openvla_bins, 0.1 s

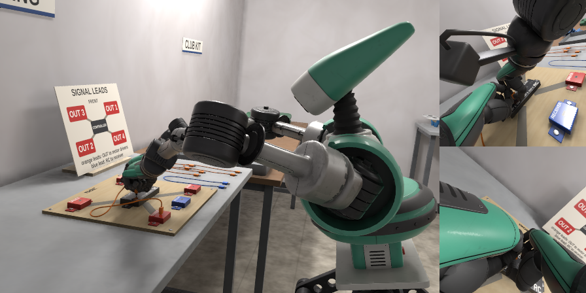R -238 132 1279, -15 97 18, -97 -18 19, 0, tips 18 37 106, 19 55 109, 7 45 62, -10 43 56, -22 42 51. L -198 126 1225, -2 82 58, 68 43 -59, 0, tips 26 -81 91, 21 -103 125, 6 -44 74, -10 -40 66, -21 -39 59. Base. Camera 419, 8 -98 -19

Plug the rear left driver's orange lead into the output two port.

128 128 128 128 128 128 0 128 128 128 128 128 128 128 128 128 128 128 128 128 128 128 128 130 129 128 128 128 0 128 128 128 128 128 128 128 128 128 128 128 128 128 128 128 128 128 128
